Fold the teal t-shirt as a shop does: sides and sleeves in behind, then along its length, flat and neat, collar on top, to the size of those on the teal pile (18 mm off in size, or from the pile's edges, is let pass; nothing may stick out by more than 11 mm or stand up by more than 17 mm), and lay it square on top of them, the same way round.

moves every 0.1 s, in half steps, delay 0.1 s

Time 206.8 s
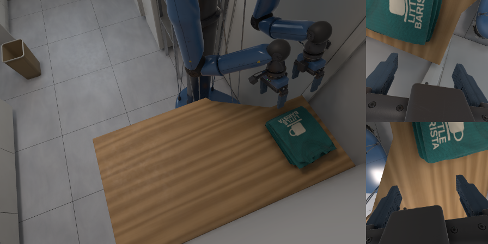C565 R584700373518595474542468415094e505683404 L622700393516595473458531585094e584682472

R480490516495500498500 L492488520493500498500
R495498504498500501500
hold
L502500499
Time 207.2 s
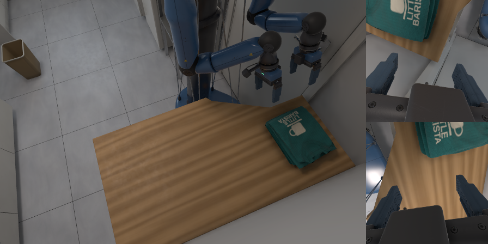C565 R581698375519594471541465416094e501683405 L621698395517594470458534584094e582682476

hold
hold
R498500501
R498500501
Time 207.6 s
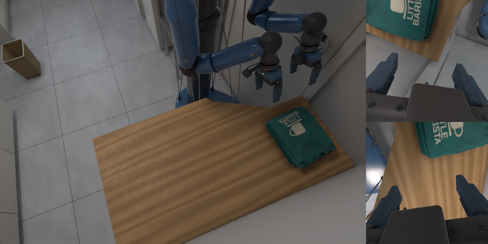C565 R581698375519594471541466416094e502683405 L621698395517594470458534584094e582682476

hold
hold
R509504488502500499481 L506504487502500499481
R515508476503500501462 L512510475503500501462
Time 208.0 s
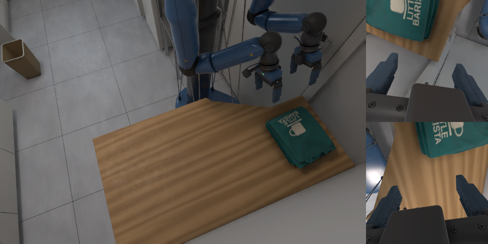C565 R582699374520594472541466416094e502683405 L622698394517594470458534584094e582682475

R522512467503500501500 L517514464504500501500
R527514461503500501460 L521514457504500501460
R529514456504500501460 L521514452504500501460
R532516453505500502460 L524516449504500501460
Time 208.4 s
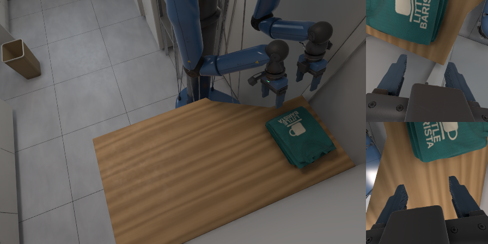C565 R586701367518595474542468415064e506682403 L625701387516595473458531585059e586683468

R535518448505500502462 L527520444505500502467
R538520444505500502460 L529522439505500502463
R538524440505500502472 L531524436505500502500
R541526437505500502500 L532526434507500502500
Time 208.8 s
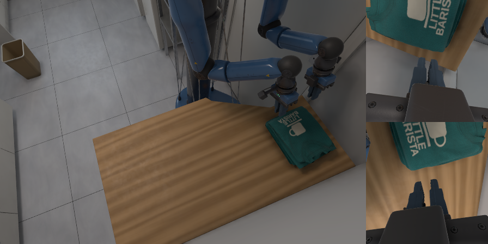C565 R594706355516596478542473414007e516681398 L632706374515596477458527587001e592682455

R543528436507500502500 L533528431507500502500
R543530436507500502500 L534530429507500502500
R541532435508500504500 L533532431507500502500
R539534437508500504500 L532534434507500502500
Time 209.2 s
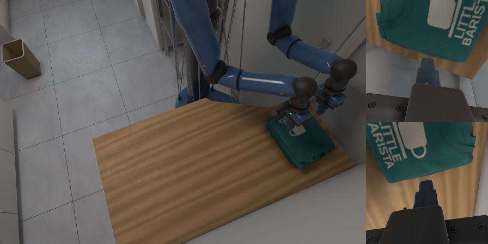C565 R605714339513598484543480412000e529675387 L640714356513598484457520588000e600678436

R539536442505500502500 L531536438507498502500
R536538445505500502500 L529536443507498502500
R530536453505500502500 L525536451505500502500
R525536462505500502500 L521536457505500502500
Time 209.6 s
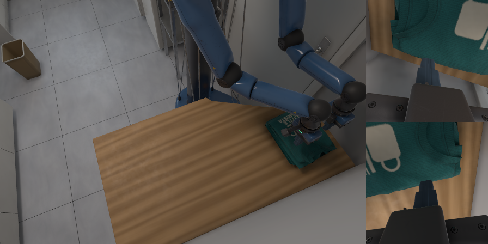C565 R612721328511599489544485411000e537669379 L646721345511599489456514589000e605673425

R519534470504500501500 L514536468
R514532478503500501500 L511532477503500501500
R508530487503500501500 L506530487
R506528492 L504528492
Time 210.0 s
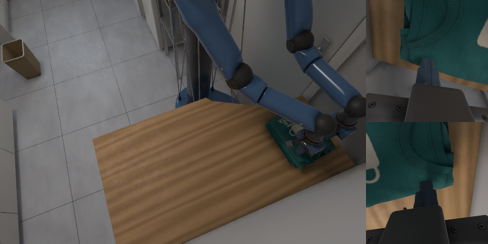C565 R616730321509599493544489411000e546661371 L649730338509599493456511589000e610666414

R503524497 L502526495500500500500
R500522500500500500500 L501520497
R500520500 L500518500
R499514498 L500516500500500500500
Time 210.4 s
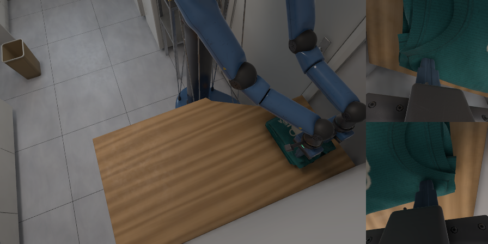C565 R616735321509599493544490411000e547659370 L650735337509599493456511589000e611664413

R500506500
R500504500
hold
hold
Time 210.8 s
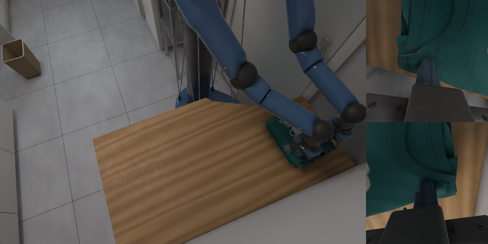C565 R616735321509599493544489411000e548658370 L650736337509599493456511589000e611664413

L500504500
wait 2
R501504497 L501504497
R502504495
R502504495 L502504495
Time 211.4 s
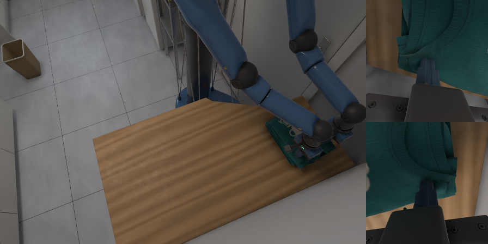C565 R617736320509599493544489411000e548657369 L650736337509599493456510589000e611664412

R502504495
R502504493 L502504495
R504504492 L502504495
L502504495
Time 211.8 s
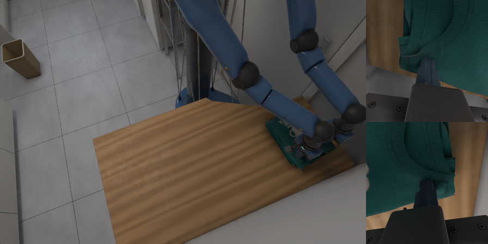C565 R617736320509599493544490411000e549657369 L650736336509599493456510589000e612663411

R501502496
hold
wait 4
R501504496 L503504497
R502504493 L502504495
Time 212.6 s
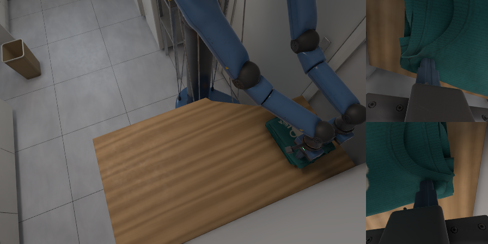C565 R617736319509599493544489411000e549656368 L650736336509599493456510589000e612662411

R504504492 L504504494
R504504492 L504504494
hold
hold
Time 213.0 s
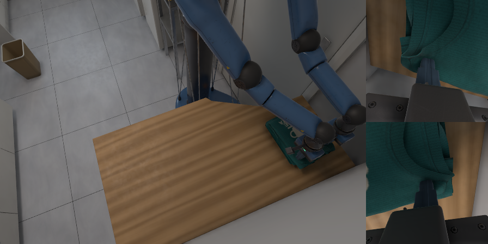C565 R618736318509599493544490411000e550655367 L651736335509599493456510589000e612662410

hold
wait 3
R501496497 L501496497
R501486497503500501500 L501486496501500502500
R500476500 L499476498
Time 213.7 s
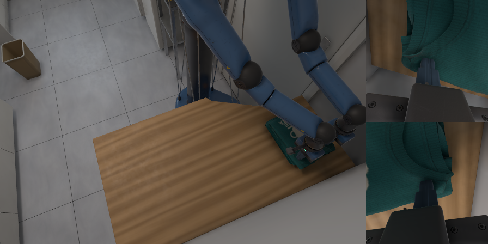C565 R618734318509599494544490411000e550655367 L651734335509599493456510589000e613662410

R495468504 L499468504
R491466516 L493464517
R488466527 L486464526
R485472537 L478472533
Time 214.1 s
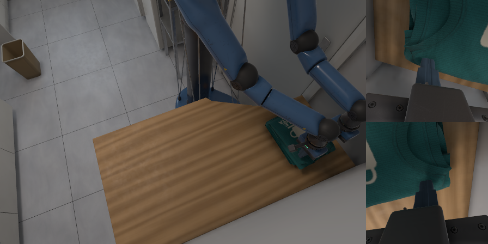C565 R616727321509599494544491411000e546660371 L649727337508599493456510589000e611665414

R487480541 L476480534
R490488537 L479488531503500501500
R491492529503498501500 L483494523
R495498515 L489498512501500502500
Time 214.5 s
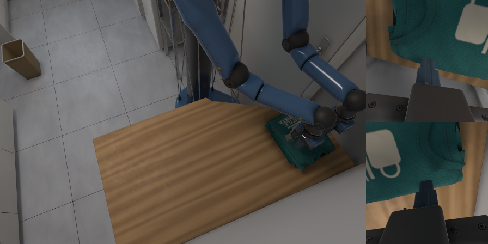C565 R614724328509599494544491411000e542664375 L645724344508599494456509589000e608669419

R499500504
hold
L500498500
hold
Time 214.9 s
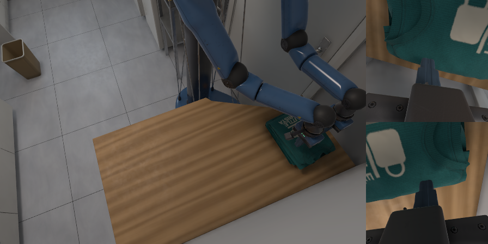C565 R614724329508600495545492411000e542665376 L644724345507600494456509589000e607670421

R499500503 L499500503
R496500514 L494500513
R493500528 L485500524
R489500540502502499500 L479500537501500502500
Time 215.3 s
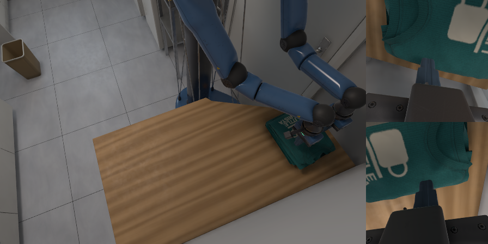C565 R613724332508600495545492411000e540667378 L643724347507600494456509589000e606672424

R487500547503502501500 L475500545503500503500
R486502550503500501500 L473504550503500503500
R486508551504500501500 L471508550503502503500
R486514550505500502500 L473512550505502502500
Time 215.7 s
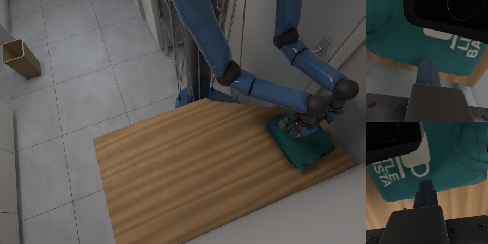C565 R610725343508600497544494410000e536671384 L637725358505600496456506590000e602677433

R488518544505500502500 L475518545505500502500
R491522535 L479524537
R493526524503500501500 L484526527503500501500
R495528515503500501500 L491528516503500501500
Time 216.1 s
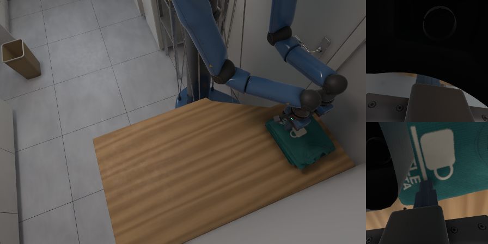C565 R608730351506600500544497410000e533673387 L632729366504600499456503590000e598679440

R496528508 L496528508
R499524503 L501524502
R500520500 L500520500
L500510500
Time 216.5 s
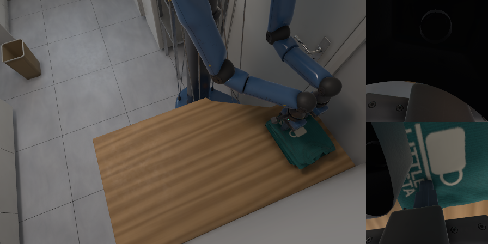C565 R607735352506600501544498410000e532674388 L632735367504600499456502590000e598680441

hold
L500502500
hold
R499502498
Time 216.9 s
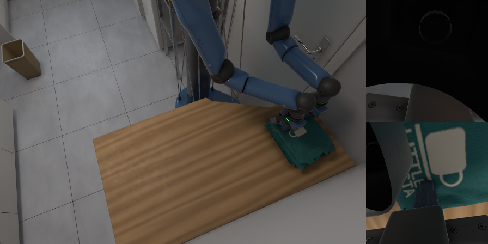C565 R607735352506600500544498410000e532674388 L632735367504600499456502590000e598680441

hold
R500502500
hold
R500504500 L500504500
hold
R500504500 L500504500
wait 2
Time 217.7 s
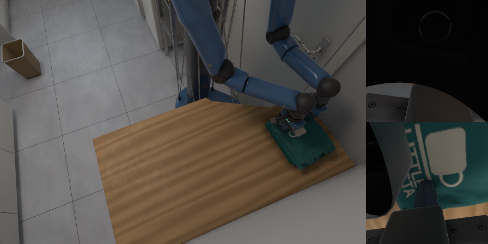C565 R607736352506600500544498410000e532674388 L632735367504600499456503590000e598680441

R500492500 L500492500
R500480500 L500480500
R498468501500498500500 L501470502
R494458502500498500511 L499458503500500500511
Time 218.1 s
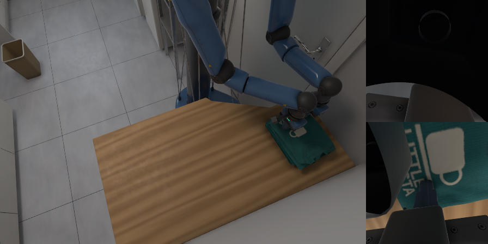C565 R607732352506600501544498410000e532674388 L632732367504600499456502590000e598680441

R487446507497500499500 L496446508497500499500
R481436513495500498527 L495436515495500498527
R474432522490500497500 L492432524492500496500
R464432530488500496527 L489432534488500496540
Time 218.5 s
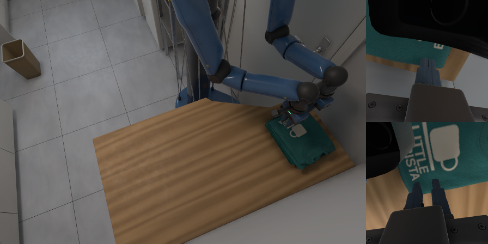C565 R603718355508600496544493411027e528676391 L631718370505600495456507590014e596680444

R456438537485500495500 L484438544485500495531
R451444543483500493524 L480444552485500493536
R449452548483500493500 L478452559484500491500
R447460548485500493523 L477460561485500493525
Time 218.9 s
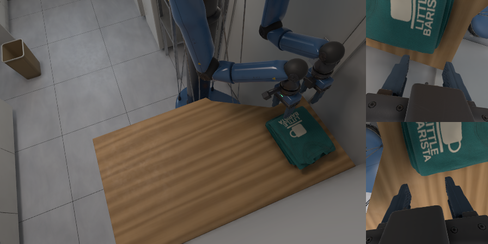C565 R594707362513598486544482412065e520679396 L627707379510598485457518588064e593682453

R451466547485500493500 L478466557485500493500
R456472543485500495515 L480472552485500495515
R464480536488500496500 L484478544488500496500
R471484527492500496500 L489484534492500494500
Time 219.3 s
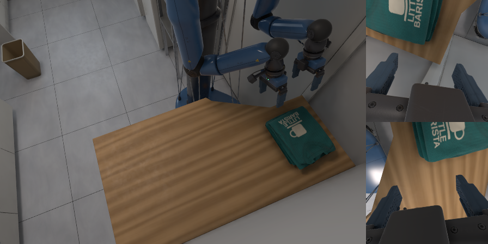C565 R584699372518595475542469415094e507682403 L623699392515595473458531585094e585683469

R484492514495500498500 L494492519
hold
R502500499
hold
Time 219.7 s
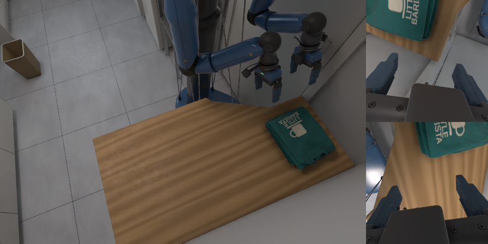C565 R581698375520594471542466416094e501683405 L621698395517594471459534585094e582682476

hold
hold
hold
hold
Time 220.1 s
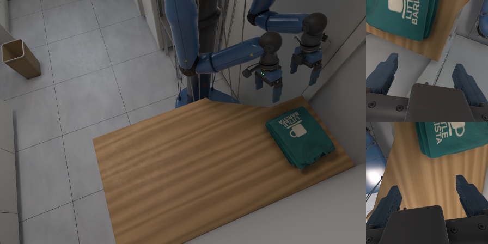C565 R581698375519594471542466416094e502683405 L622698395517594471459534585094e582682475

hold
hold
hold
hold
hold
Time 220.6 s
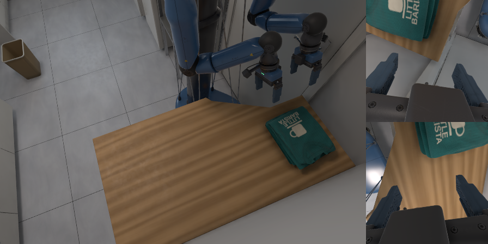C565 R581698375519594471542466416094e502683405 L622698395517594471459534585094e582682475

hold
hold
hold
hold
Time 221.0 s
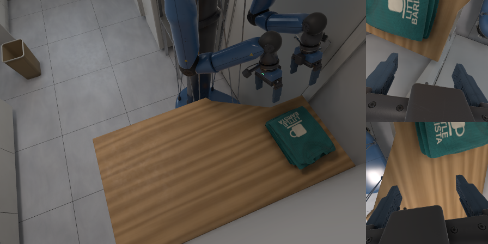C565 R581698375519594471542466416094e502683405 L621698395517594471459534585094e582682475

hold
